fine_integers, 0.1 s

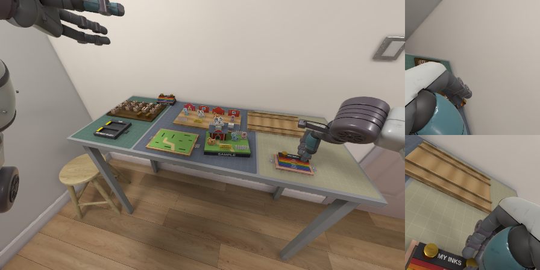R 699 -316 49, -1 -1 -100, 95 -32 0, 11, tips 22 42 153, 33 72 155, 8 75 155. L 657 300 446, 76 -62 -21, -54 -77 33, 119, tips 21 14 152, 30 -130 154, 6 -130 154. Base. Camera 250 12 454, 78 11 -62, 14 -99 0
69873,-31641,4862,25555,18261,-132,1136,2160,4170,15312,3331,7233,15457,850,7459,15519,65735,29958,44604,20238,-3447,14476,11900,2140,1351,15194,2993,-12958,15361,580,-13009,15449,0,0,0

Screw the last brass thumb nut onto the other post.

69872,-31640,4762,25949,17700,-132,0,2560,6070,14712,3231,6433,15157,850,6159,14919,65706,29946,44619,20236,-3450,14475,11900,2134,1349,15194,2994,-12955,15362,580,-13005,15450,5,-14,0
